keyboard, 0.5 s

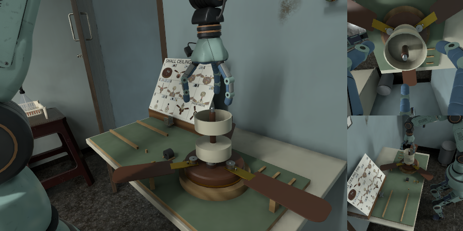R 87 162 573, -1 100 0, 100 1 6, 112, tips 0 -64 147, 56 32 147, -55 32 147. Base. Camera 1198, -3 35 94, 100 8 0

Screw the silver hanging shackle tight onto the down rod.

B 11 54 0.0
